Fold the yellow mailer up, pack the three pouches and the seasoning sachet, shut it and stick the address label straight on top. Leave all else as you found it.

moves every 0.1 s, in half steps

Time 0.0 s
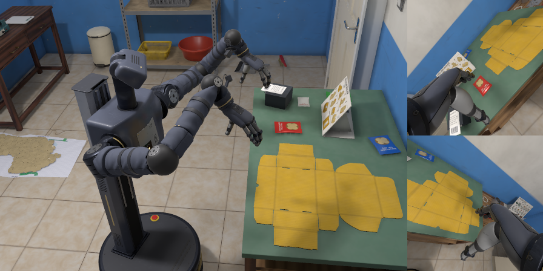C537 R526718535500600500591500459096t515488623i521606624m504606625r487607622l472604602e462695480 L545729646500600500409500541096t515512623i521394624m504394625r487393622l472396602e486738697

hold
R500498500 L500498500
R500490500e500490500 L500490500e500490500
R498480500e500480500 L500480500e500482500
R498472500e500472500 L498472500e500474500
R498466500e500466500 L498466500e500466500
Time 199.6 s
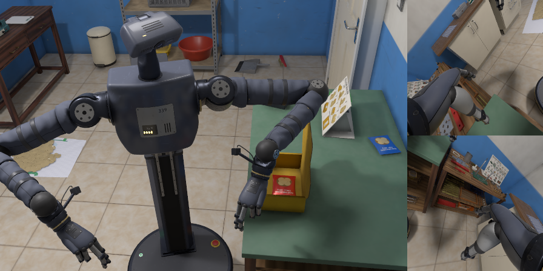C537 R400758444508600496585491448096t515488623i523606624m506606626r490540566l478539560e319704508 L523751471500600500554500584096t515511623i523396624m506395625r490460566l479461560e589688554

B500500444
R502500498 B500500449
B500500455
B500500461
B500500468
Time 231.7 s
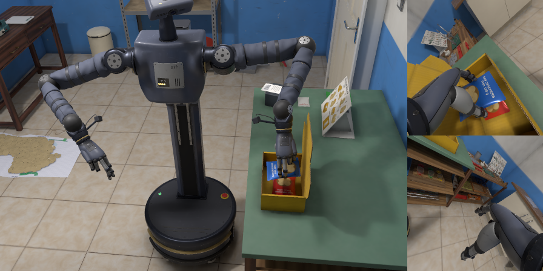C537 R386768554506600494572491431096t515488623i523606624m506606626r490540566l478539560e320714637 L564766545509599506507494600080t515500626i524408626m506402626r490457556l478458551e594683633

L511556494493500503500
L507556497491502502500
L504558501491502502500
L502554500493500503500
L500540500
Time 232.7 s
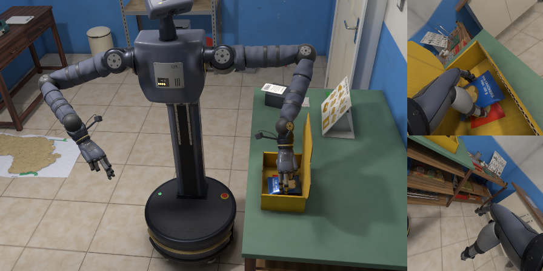C537 R386768554506600494572491431096t515488623i523606624m506606626r490540566l478539560e320714637 L565784544506600497508502600081t515499626i524406626m506401626r490458557l478459552e594689627

Lt501510498i500493500m501494500r500502508l501502507
Lt500512497i500489498m501494499r500502507l500501505
Li500492498
Lt500504499i500495498r500500502l500500502
Lr500500502
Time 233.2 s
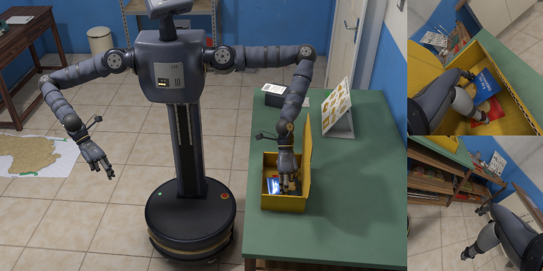C537 R386768554506600494572491431096t515488623i523606624m506606626r490540566l478539560e320714637 L566785544506600497508502600096t515512623i523395625m507395625r490460565l478460558e594690627

hold
Lt500499500i500498499l501500501
hold
Li501497499l500501501
hold
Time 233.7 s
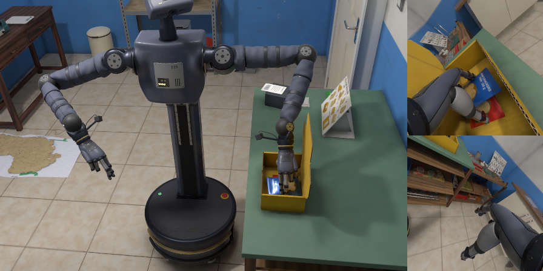C537 R386768554506600494572491431096t515488623i523606624m506606626r490540566l478539560e320714637 L565785544506600497508502600096t515511623i524396625m507395625r490460566l479461560e594690627

hold
L498494500t500502500i500498499m500499500
L496458497504500499500i500499500
L492420500509500496500
L485404513511502496500e497470532
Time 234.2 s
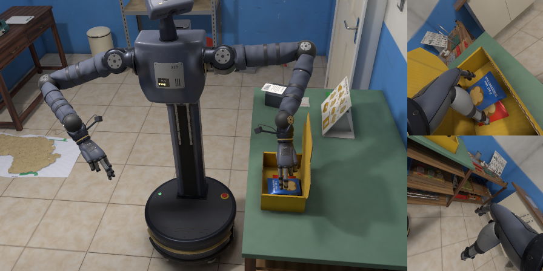C537 R386768554506600494572492431096t515488623i523606624m506606626r490540566l478539560e320714637 L564774544508600502508498600096t515513623i524394624m507394625r490460566l478461560e594686630

L478408526515504499500
L475418544516510501500
L476434556518514502500
L486462538512510502500
L493488513
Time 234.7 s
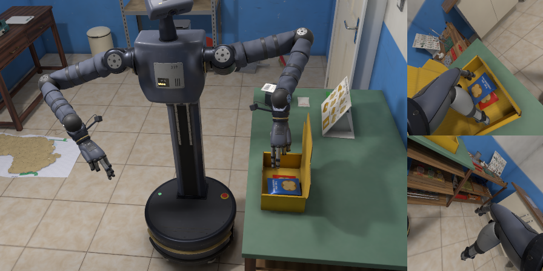C537 R386768554506600494572491431096t515488623i523606624m506606626r490540566l478539560e320715637 L559757555508599513516486598096t515513623i524394624m507394625r490460566l478461560e592677640

L500500500
hold
hold
hold
hold
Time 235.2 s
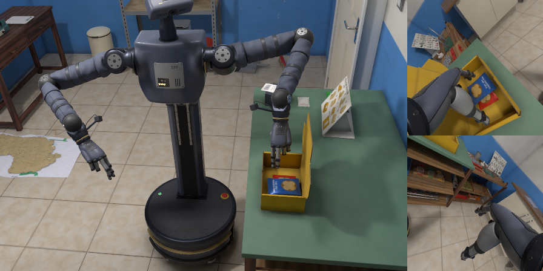C537 R386768554506600494572491431096t515488623i523606624m506606626r490540566l478539560e320715637 L559757555507599513516486598096t515513623i524394624m507394625r490460566l478461560e592677640

hold
hold
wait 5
B499500500
B494500500
B486500499
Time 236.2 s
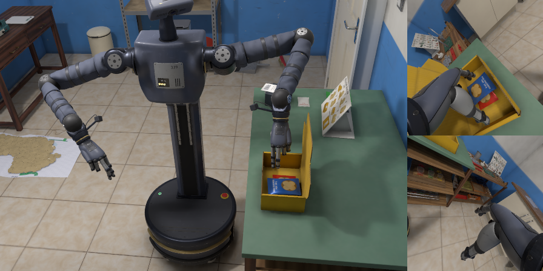C537 R386769554506600494572492431096t515488623i523606624m506606626r490540566l478539560e320714638 L559757555507599513516486598096t515513623i524394624m507394625r490460566l478461560e593677641

B477500498
B468500498
B461500498
B454500497
B448500496
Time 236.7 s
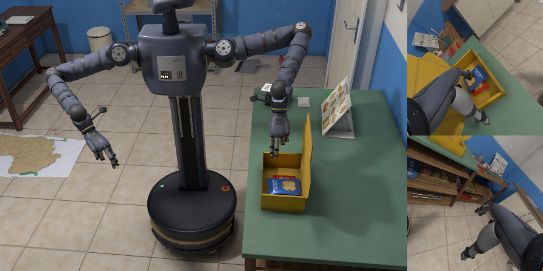C537 R387769573506600494571492430096t515488623i523606624m506606626r490540566l478539560e322715657 L560757573507599513517486598096t515513623i524394624m507394625r490460566l478461560e594677658

B442500496
B438500495
B434500495
B432500495
B430501495
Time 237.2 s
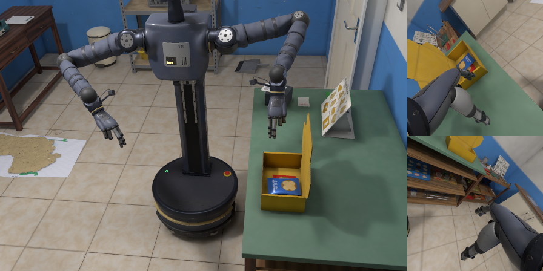C537 R389768608506600494570491429096t515488623i523606624m506606626r490540566l478539560e325715693 L562757606508599513518486597096t515513623i524394624m507394625r490460566l478461560e598677690

B430501495
B430500496
B432500497
B435500496
B439500496
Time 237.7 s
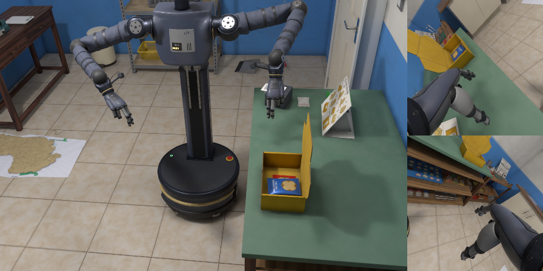C537 R392768647506600494569491428096t515488623i523606624m506606626r490540566l478539560e330714733 L565757641508599512520486597096t515513623i524394624m507394625r490460566l478461560e602677724

B443500496
B449500496
B455500496
B462500497
B470500498
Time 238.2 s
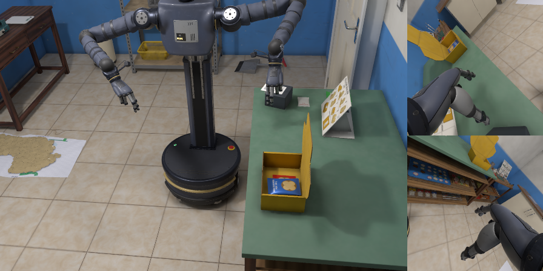C537 R395768675506600494568491427096t515488623i523606624m506606626r490540566l478539560e333714761 L568757666508599512521486597096t515513623i524394624m507394625r490460566l478461560e605677749

B479500499
B487500499
hold
hold
hold
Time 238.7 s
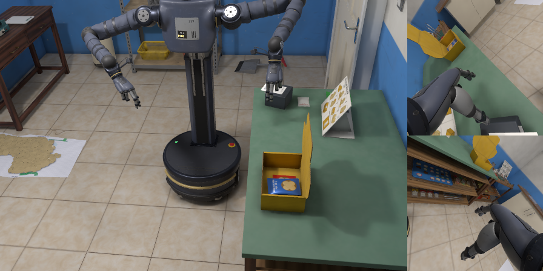C537 R395768681506600494568491427096t515488623i523606624m506606626r490540566l478539560e334714768 L568757672508599512522486597096t515513623i524394624m507394625r490460566l478461560e606677755

hold
hold
hold
hold
hold
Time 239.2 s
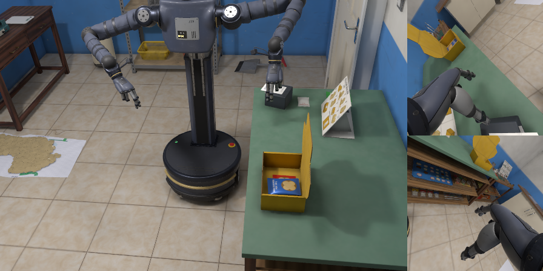C537 R395768681506600494568491427096t515488623i523606624m506606626r490540566l478539560e334714768 L568757672508599512521486597096t515513623i524394624m507394625r490460566l478461560e606677755

hold
hold
hold
hold
L532496531504498501500
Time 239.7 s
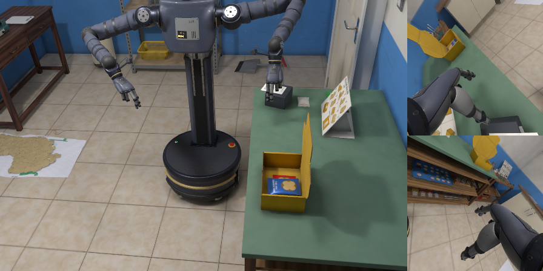C537 R395768681506600494568491427096t515488623i523606624m506606626r490540566l478539560e334715768 L569757673508599513522486597096t515513623i524394624m507394625r490460566l478461560e606677755

L563492560506496501500
L576490575506496501500
L576490577508496502500
L577492573508496502500e474468568
L576494569507496504500e476486566
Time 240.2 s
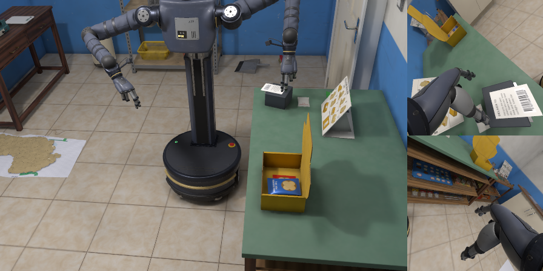C537 R395768681506600494568491427096t515488623i523606624m506606626r490540566l478539560e334714768 L589755693506598519518480596096t515513623i524394624m507394625r490460566l478461560e600664773

L580498568507496504500e480496559
L582502566508496502500e483506552
L585506563502496500500
L588512557496496501500
L590520549492498500500
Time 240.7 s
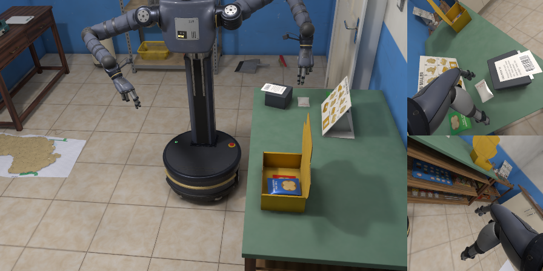C537 R395768681506600494568491427096t515488623i523606624m506606626r490540566l478539560e334715768 L612757709503598520514480597096t515513623i524394624m507394625r490460566l478461560e595667789

L593526544492498500500
L595530534492498500500
L597534522489498502500
L596538508489500502500
L595542495488502500500
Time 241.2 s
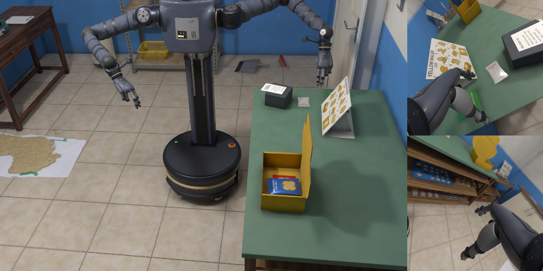C537 R395768681506600494568491427096t515488623i523606624m506606626r490540566l478539560e334715768 L638766715500599510514490599096t515513623i524394624m507394625r490460566l478461560e598684792

L593544485488504500500
L592544478487504501500
L586542477487504501500
L580540478490504500500
L557526483494502499500
